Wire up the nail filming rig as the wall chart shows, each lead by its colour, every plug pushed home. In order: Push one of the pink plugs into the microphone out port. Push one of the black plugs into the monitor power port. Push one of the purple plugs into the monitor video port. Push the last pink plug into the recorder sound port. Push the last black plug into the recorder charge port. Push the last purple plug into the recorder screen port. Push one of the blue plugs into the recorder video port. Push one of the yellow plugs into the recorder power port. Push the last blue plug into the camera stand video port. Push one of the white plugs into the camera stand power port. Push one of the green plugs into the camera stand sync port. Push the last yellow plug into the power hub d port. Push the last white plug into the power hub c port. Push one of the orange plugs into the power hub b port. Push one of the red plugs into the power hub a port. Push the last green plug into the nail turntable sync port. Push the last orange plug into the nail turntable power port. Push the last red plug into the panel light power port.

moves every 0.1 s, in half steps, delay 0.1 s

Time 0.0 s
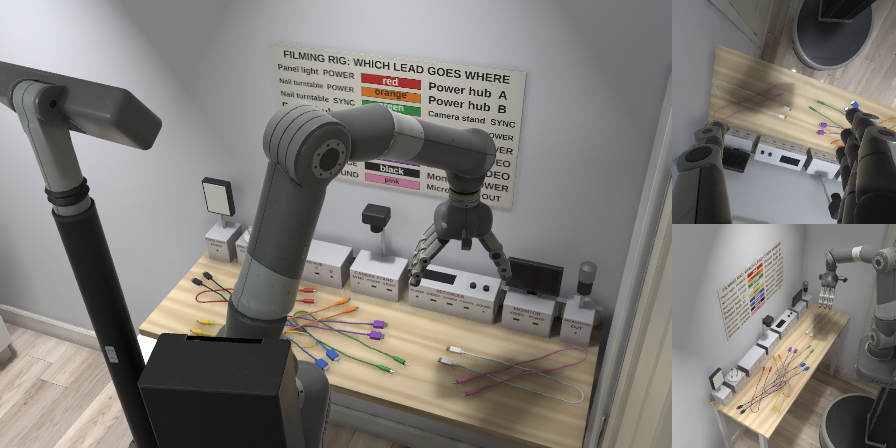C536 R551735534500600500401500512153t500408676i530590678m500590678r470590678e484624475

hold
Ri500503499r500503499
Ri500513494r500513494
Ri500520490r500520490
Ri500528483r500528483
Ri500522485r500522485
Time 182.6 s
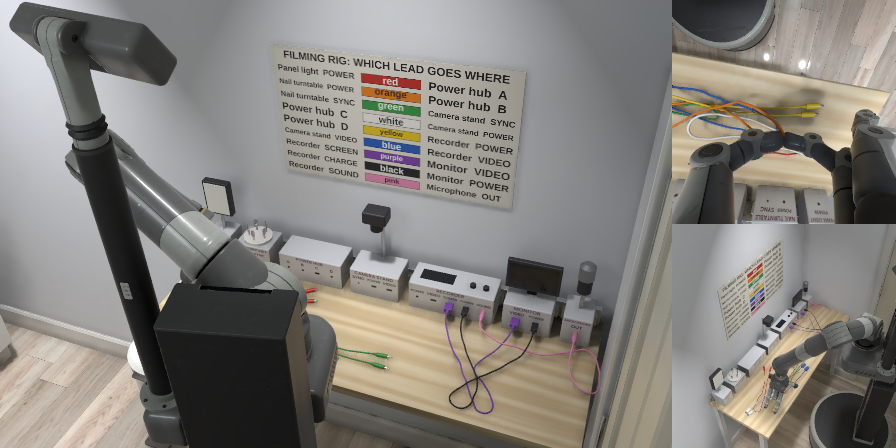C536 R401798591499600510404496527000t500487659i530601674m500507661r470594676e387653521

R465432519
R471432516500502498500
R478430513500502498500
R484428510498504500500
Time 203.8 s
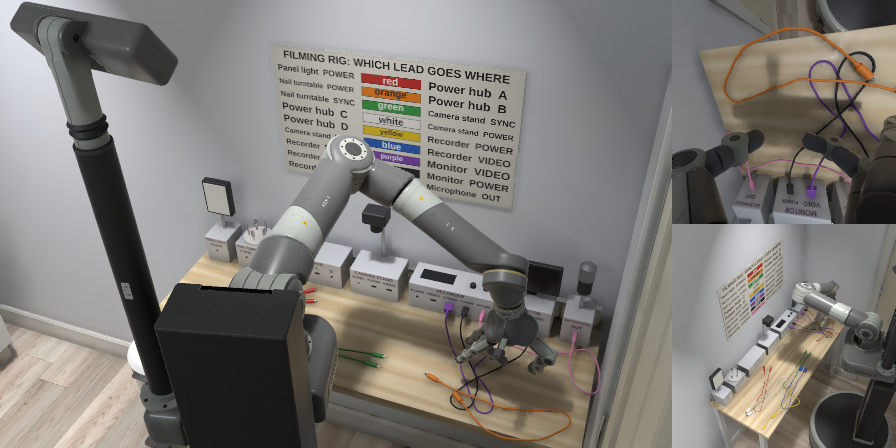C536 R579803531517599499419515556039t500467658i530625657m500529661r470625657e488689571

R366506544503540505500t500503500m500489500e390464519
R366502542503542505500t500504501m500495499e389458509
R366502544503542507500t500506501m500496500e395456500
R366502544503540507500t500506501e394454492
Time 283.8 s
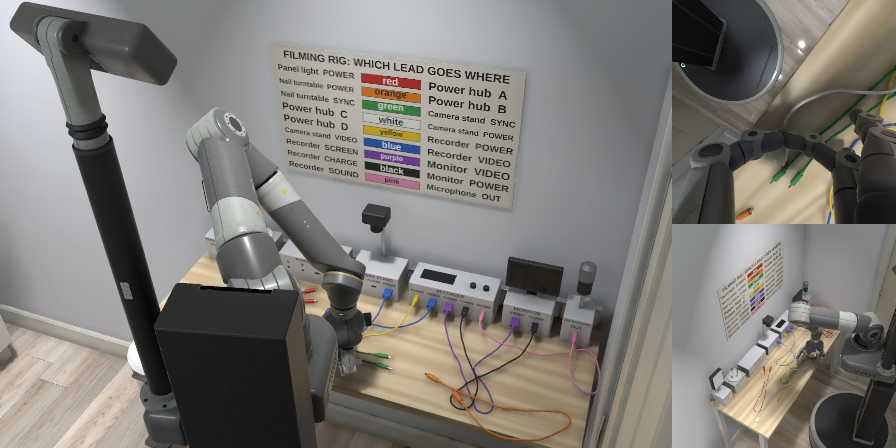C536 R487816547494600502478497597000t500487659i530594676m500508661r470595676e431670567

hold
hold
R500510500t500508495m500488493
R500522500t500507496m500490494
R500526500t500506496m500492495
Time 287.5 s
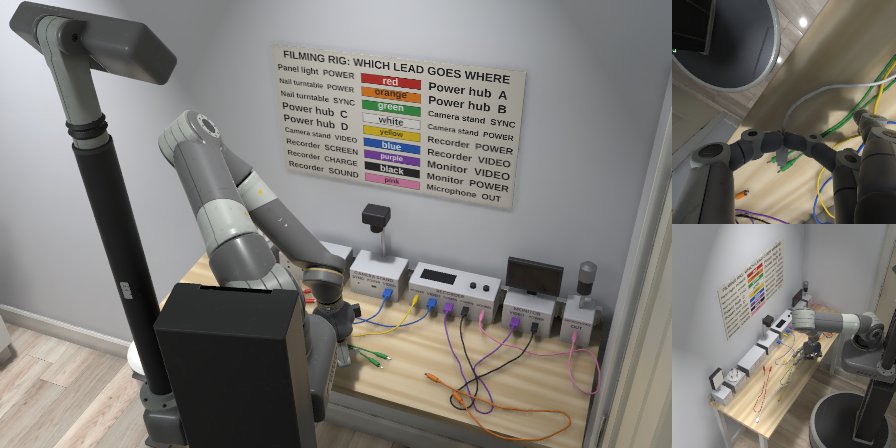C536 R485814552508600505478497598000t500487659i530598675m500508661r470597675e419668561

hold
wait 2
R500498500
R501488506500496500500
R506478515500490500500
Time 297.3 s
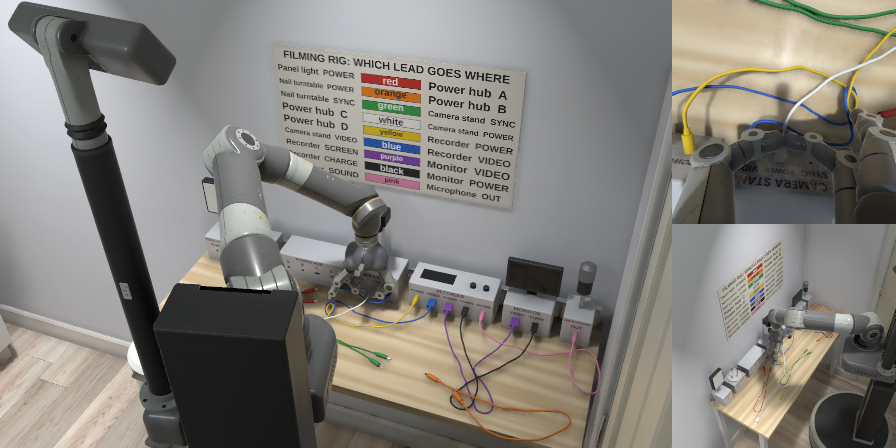C536 R503815607499600497405500532000t500488659i530595676m500508661r470594676e437684572

Rt500494499i500523486m500506498r500520489
R498496502500498500500t500492500i500519488m500510500r500521487
R500496500t500492500i500516489m500511501r500517488
R499494496t500493500i500510492m500507501r500512490
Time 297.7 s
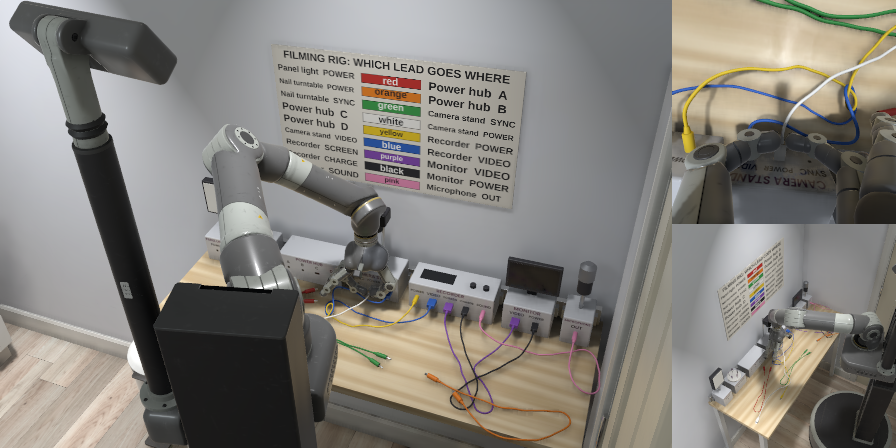C536 R503814607499600497405500531011t500481658i530618663m500516660r470618663e436683572

R496486489500502500500t500498499i500507494m500502500
R493476483500504500500
R490468472500514500500t500501500
R487466464502526500500
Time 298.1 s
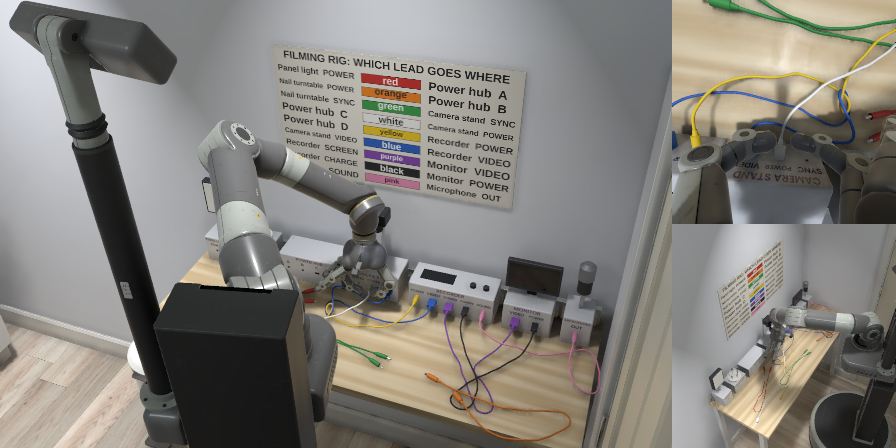C536 R502810604499600498406500534016t500479657i530624657m500518660r470624657e435680571

R485470455502542498500
R483478451502556498500e475470480
R481490451504564499500e476476482
R483496451504568499500e480478483
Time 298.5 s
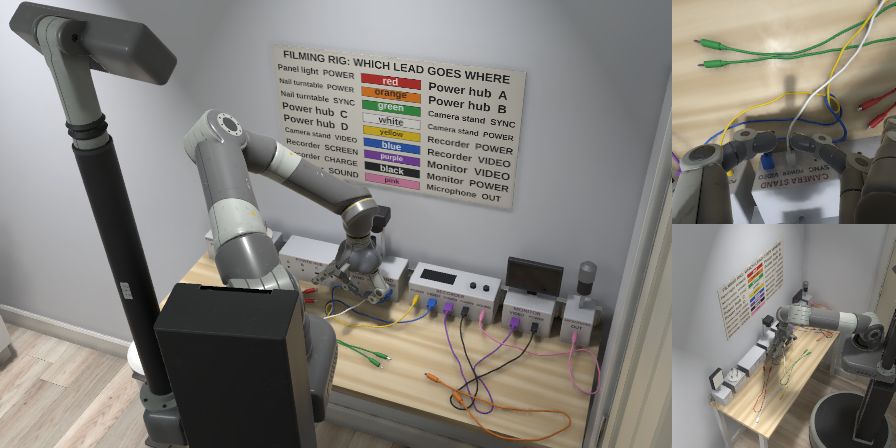C536 R498805594500600501424500565016t500479658i530625657m500518660r470624657e430671567

R485500451502570498500
R485500455502570498500
R484504457503570496500
R484508457503570496500
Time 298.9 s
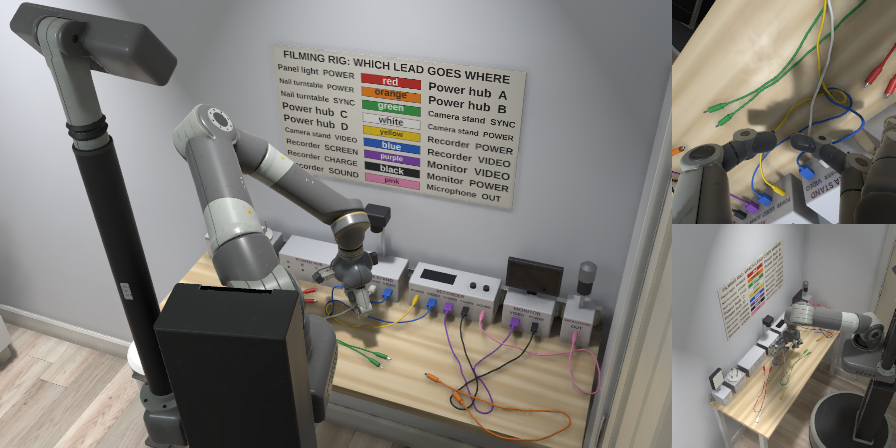C536 R495804584503600503469498595016t500479658i530625657m500518660r470624657e426666563

R484518459501570496500e481500493
R486526461501568496500e482512499
R489530466501560496500
R490528470499548496500
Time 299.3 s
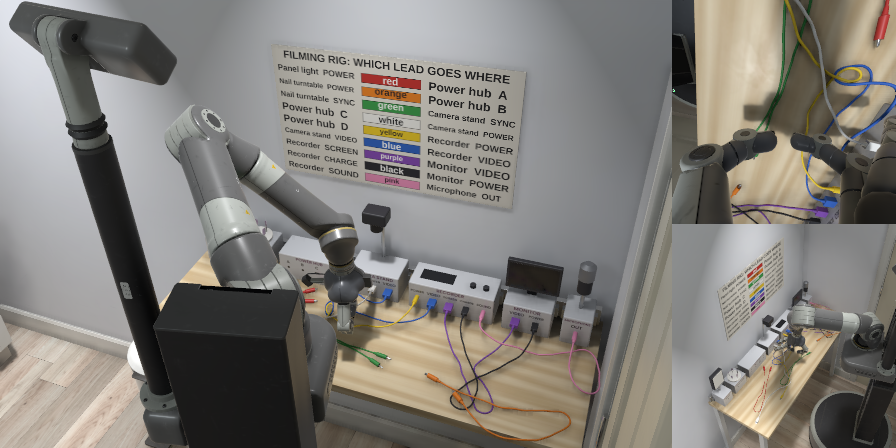C536 R491809575507600502522497597016t500479658i530625657m500518660r470624657e422666561

R493520479498532498500
R494512489500520498500
R499506496500510498500
hold
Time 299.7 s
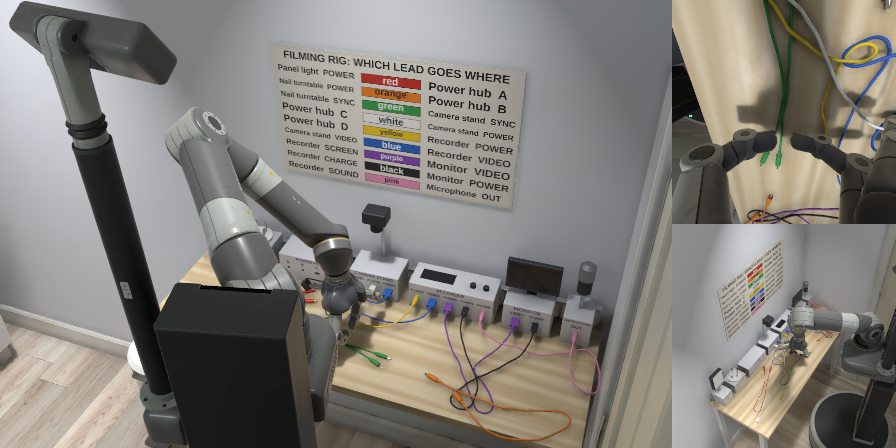C536 R490813571510600499544496590016t500479658i530625657m500518660r470624657e422668562

R500500500500500502500
hold
hold
R513500492500502500500
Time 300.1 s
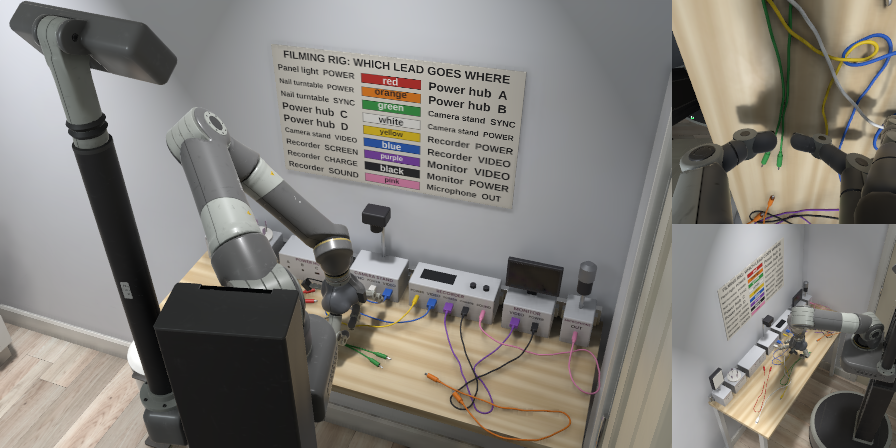C536 R490813571509600499545497589016t500479658i530625657m500518660r470624657e422667562

R531502485500504500500
R543512480500506500500e527520520
R546524479500506500500e529532525
R533538483
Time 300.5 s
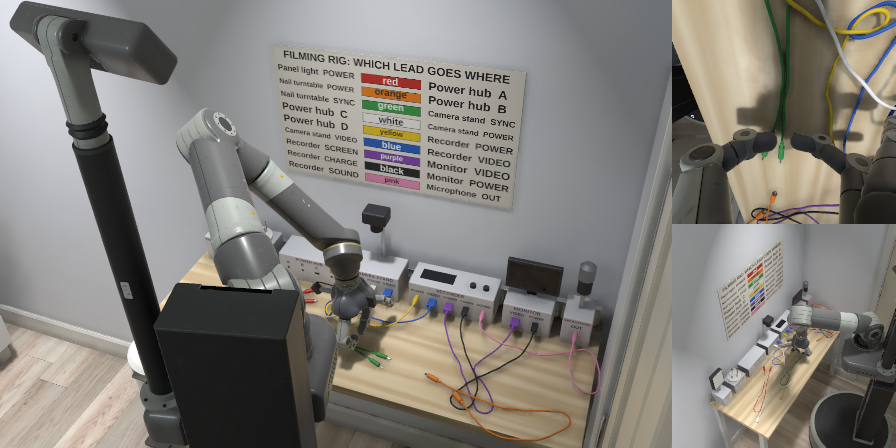C536 R497815567509600499548497588016t500479658i530625657m500518660r470624657e426669565

R520546489
R513538494
R511524494
R514512490
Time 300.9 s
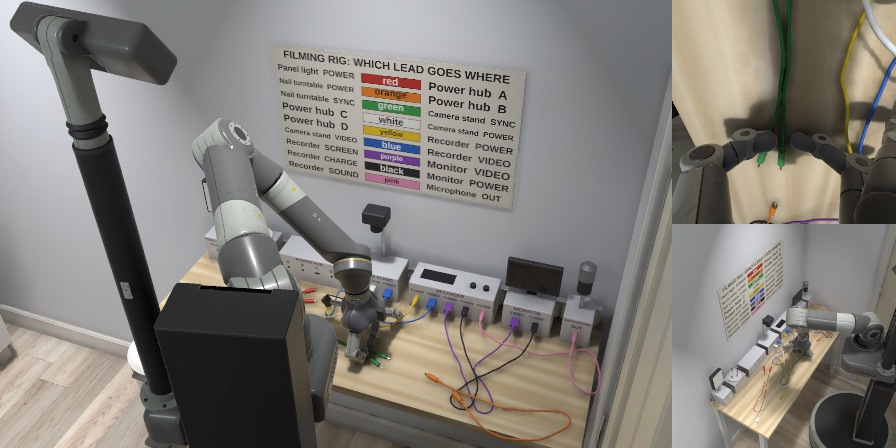C536 R502824565509600499548497588016t500479658i530626656m500518660r470624657e432678570

R518504491
R518504491e505512505
R513504494t500502501m500496500
Rt500503502m500495500
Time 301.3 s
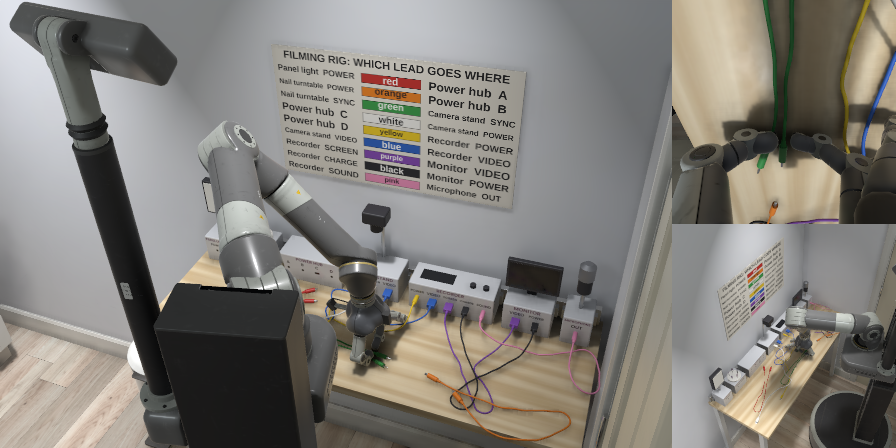C536 R505824563509600499548497588013t500481656i530625657m500517660r470625657e434681571

Rm500495500
R504504499t500498502m500495500
Rm500495500
Rm500495500
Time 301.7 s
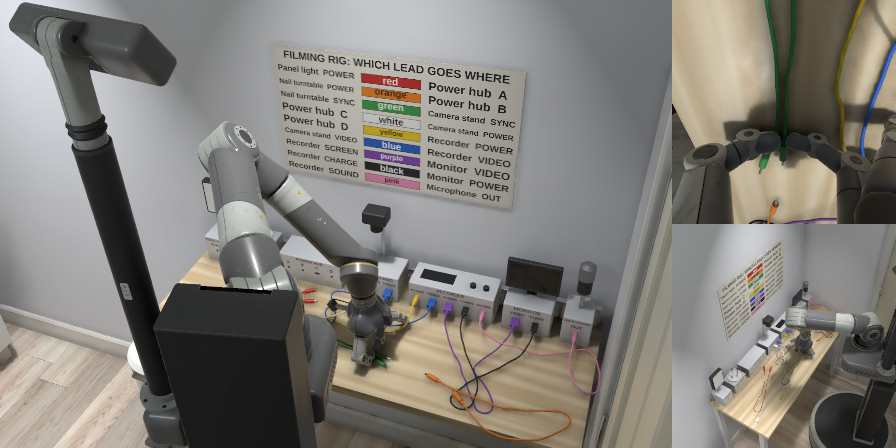C536 R505824563509600499548497588005t500483656i530625657m500511660r470625656e435681571

Rm500495500
Rm500495500
Rm500495500
Rt500500501m500499499
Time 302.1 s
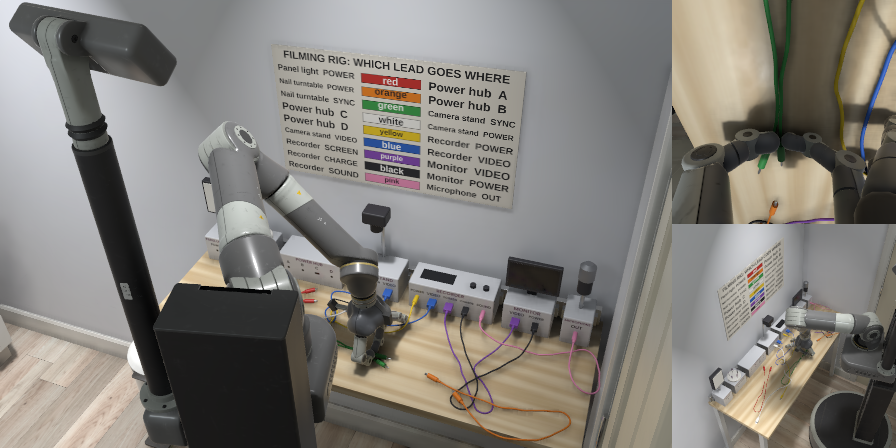C536 R505824563509600499548497588000t500483656i530625657m500506660r470625656e435681571

R502502498t500503500i500496503m500495497r500497503
R502498498t500507498i500493506m500490493r500495505
R502492498t500508497i500493506m500487491r500493506
R502480498t500508497i500492506m500487492r500492506
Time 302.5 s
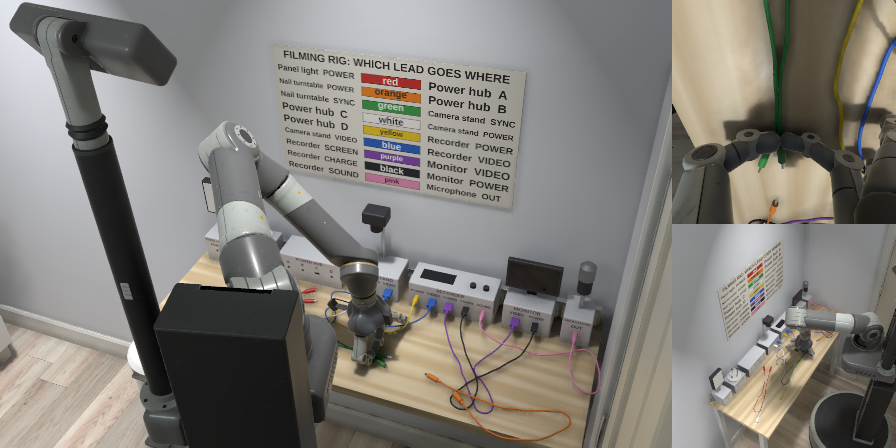C536 R505824563509600499548497588000t500484656i530620660m500505659r470622659e435680571

R500468500t500508497i500492506m500487492r500492506
R500462502i500492506r500492506
R500460500t500509496i500492505m500486491r500492505e490468486
R500470500i500492505r500492505
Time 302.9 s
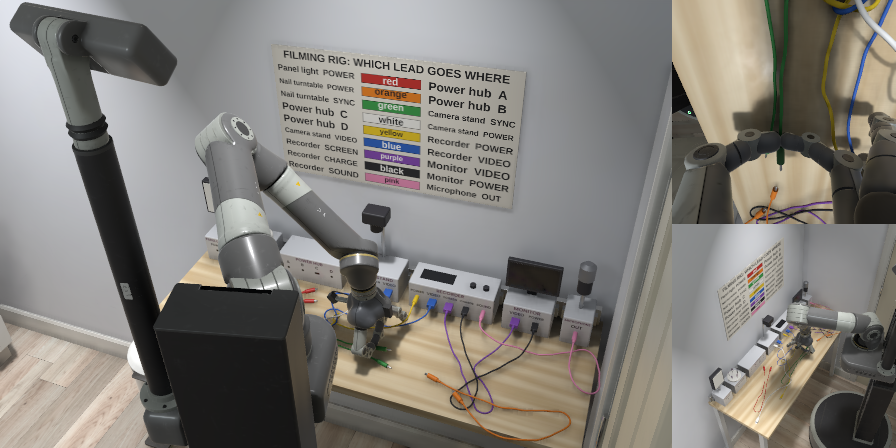C536 R505816563509600499548496588000t500485657i530610668m500505660r470612667e433673568

R498484500i500492505m500485491r500492505
R500492500i500492505r500492505
R502498500i500492504r500492505
Rt500509495r500491504
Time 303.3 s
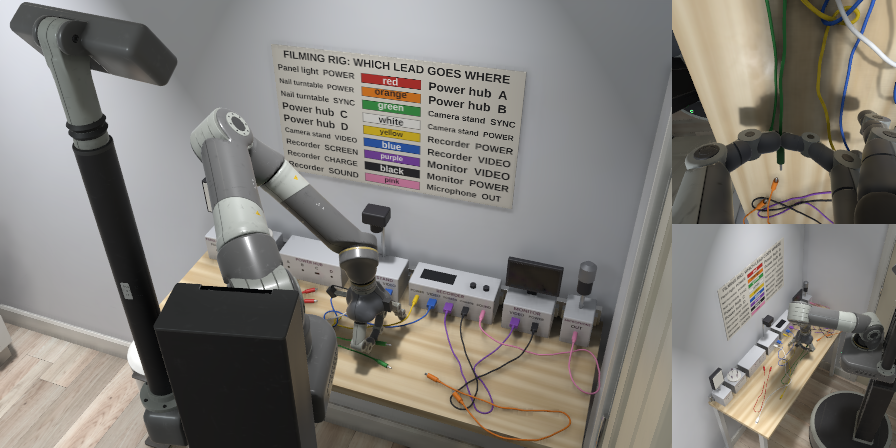C536 R505813563509600499548497588000t500485658i530602673m500505661r470604672e433671567

hold
Ri500497501m500485490r500495502
hold
hold
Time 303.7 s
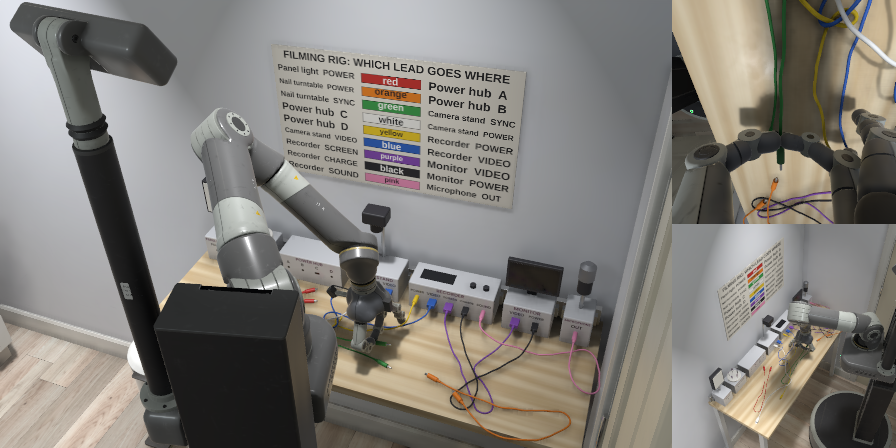C536 R505814563509600499548497588000t500485658i530596676m500505661r470596675e433671568

R498494502500496500500
R497486504500490500500
R495476505500480502500
R493466509499470504500
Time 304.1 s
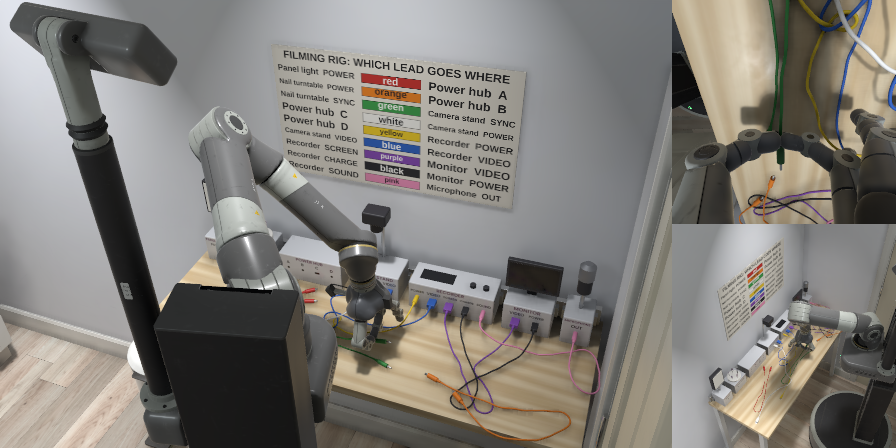C536 R505811564509600499543497590000t500485658i530595676m500505661r470596676e432670567

R487456516497458504500e477472480
R484450522495448503500e469474477
R481450531495440503500e471474477
R480456539495436503500e473478478
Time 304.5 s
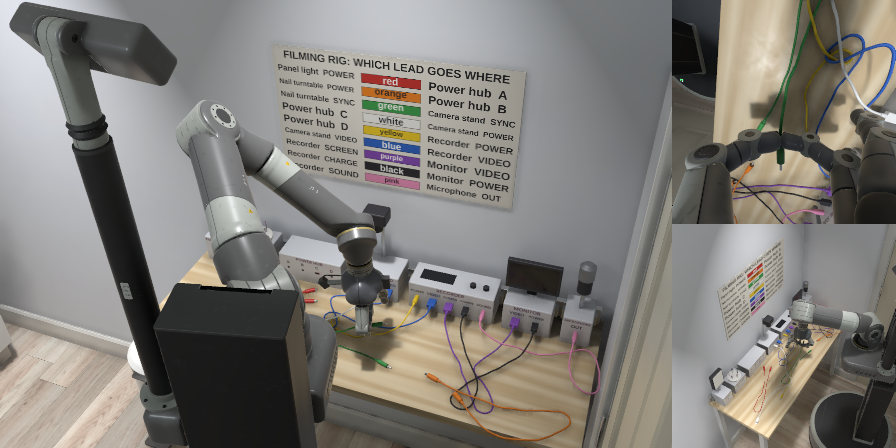C536 R501800569506600500503500600000t500485658i530595676m500505661r470595676e426662561

R476464549495436503500e474486482
R471474554493434503500e478496486
R470488562493434503500e481508495
R474502565494434501500
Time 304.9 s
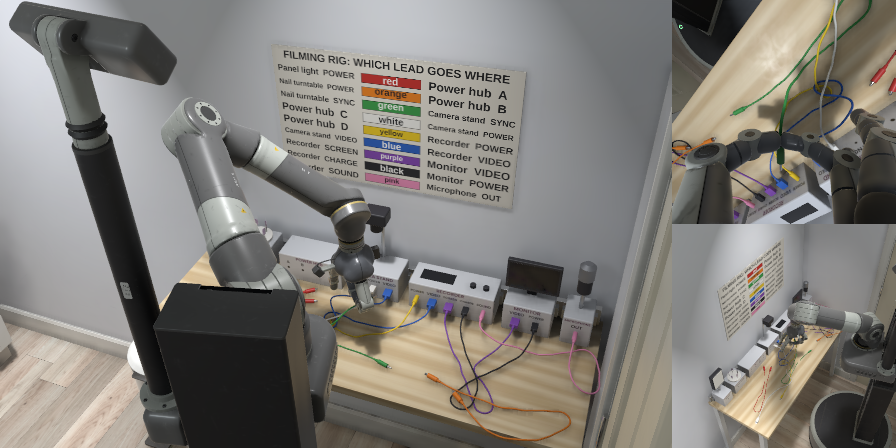C536 R496794579504600499459503591000t500485658i530595676m500505661r470595676e422660559

R476514565494434501500
R480522564494436501500
R487532557496442499500
R492540549496450499500
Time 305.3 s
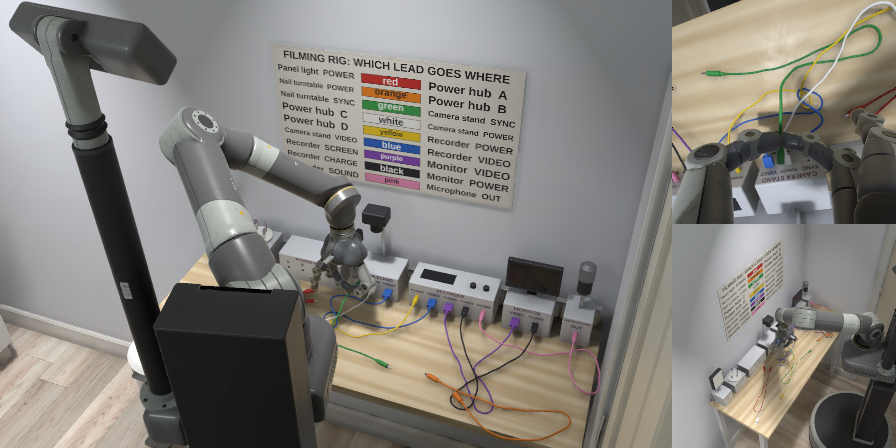C536 R491799595505600495417507555000t500485658i530595676m500505661r470595676e420668561

R496546540498458500500
R501548535500468498500
R502546525500480498500
R502538516500488500500
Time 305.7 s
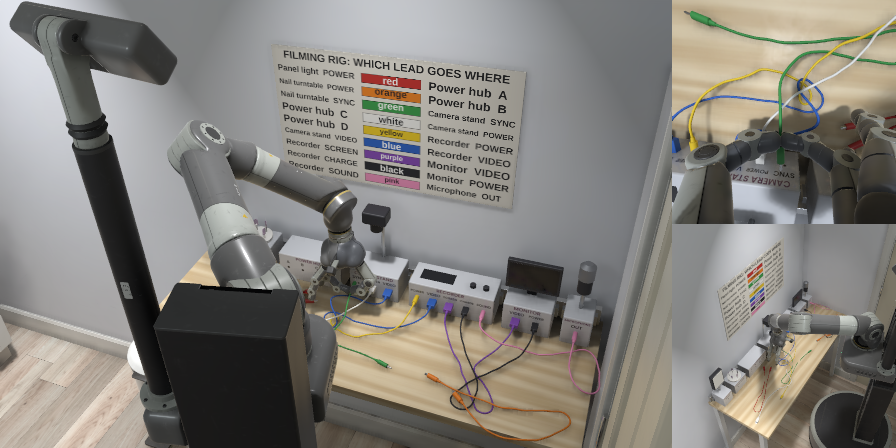C536 R491809602507600494406509532000t500485658i530595676m500505661r470595676e421678566

R502532510
R503524507
R501516504
R500510502e496512501
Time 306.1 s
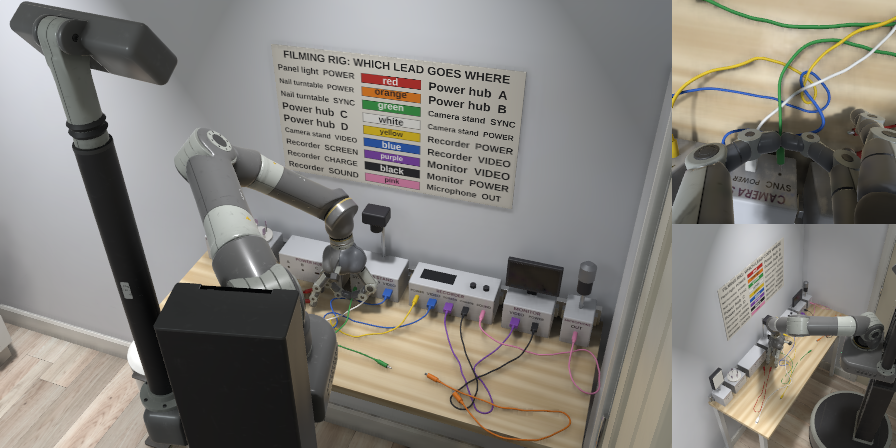C536 R491815604507600495405509530000t500485658i530595676m500505661r470595676e423682568

hold
hold
hold
hold
hold
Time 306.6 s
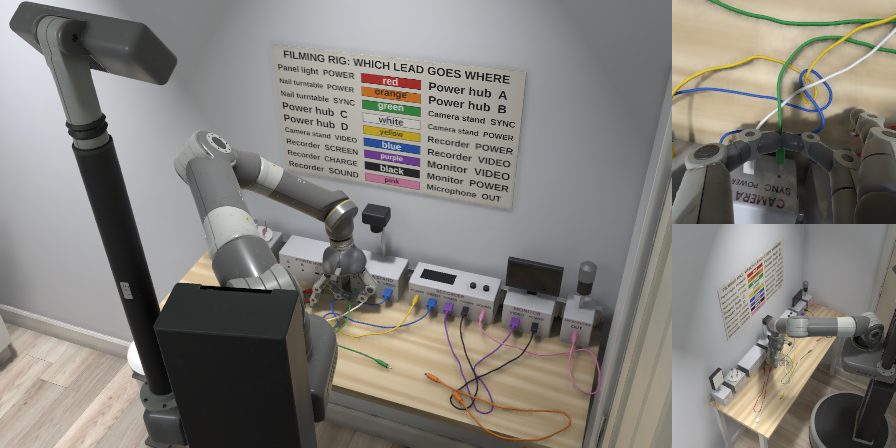C536 R491816604507600495405508530000t500485658i530595676m500505661r470595676e422683568

R505500507
R508500513
R506502513
R505502509
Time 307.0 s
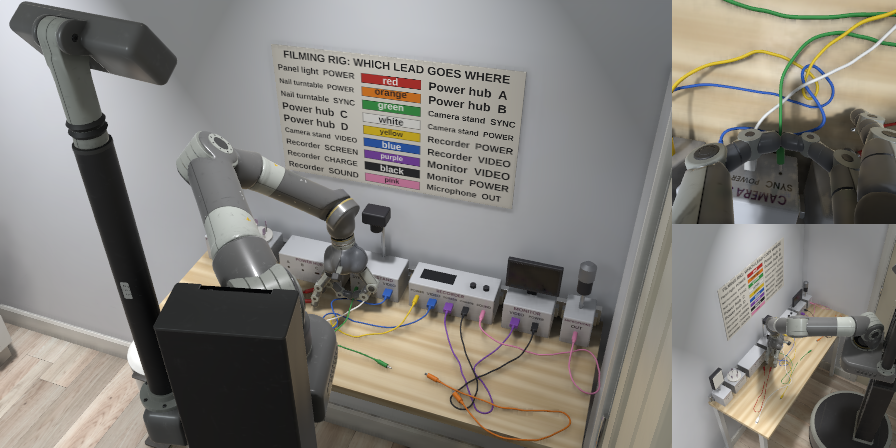C536 R492816606507600495405508530000t500485658i530595676m500505661r470595676e423684568

R503504507
R503504507
R503506507
R501504506
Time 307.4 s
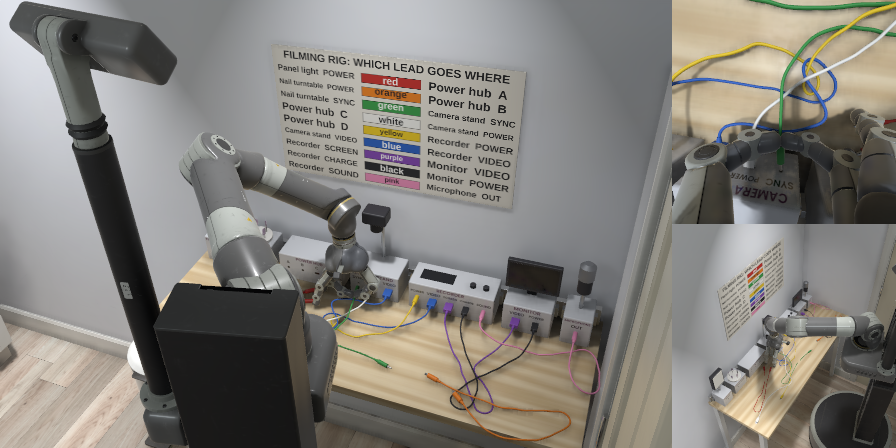C536 R493816608507600495405508530000t500485658i530595676m500505661r470595676e424685569

R499498508
R496490510
R494486513
R495486517
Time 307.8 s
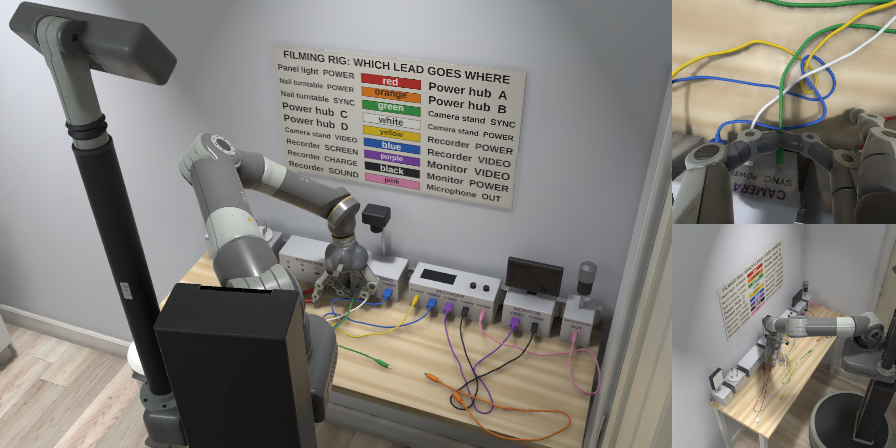C536 R493816608507600495405508530000t500484658i530595676m500505661r470595676e424685569

R499490518
R503494517
R505496519
R507496521
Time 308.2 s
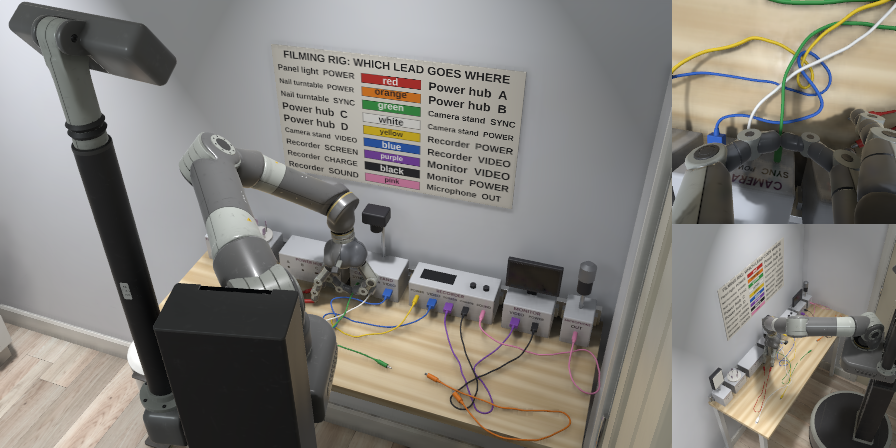C536 R492815610507600494405508530000t500484658i530595676m500505661r470595676e424685569

R507496523
R507496519
hold
hold
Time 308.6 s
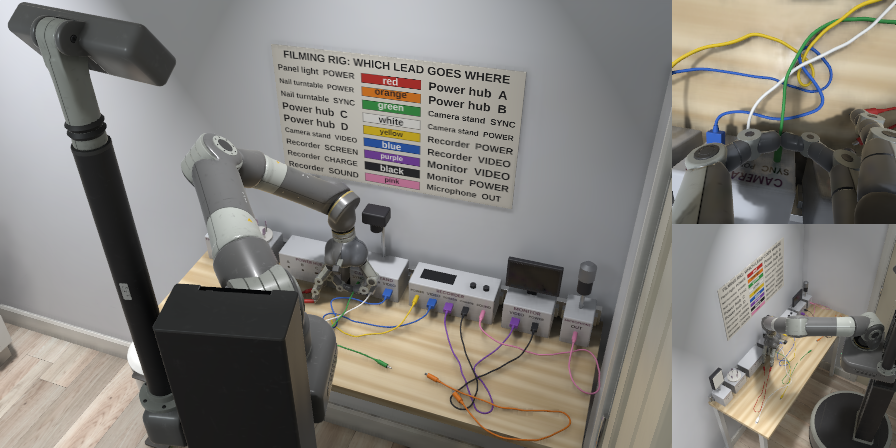C536 R493815611507600494405508530000t500484658i530595676m500505661r470595676e425686569

R502494510t500510494
R500494502t500507496i500507497m500491493r500505497
R498496500t500500498i500520489m500504497r500518490
Rt500496500m500512499r500522487
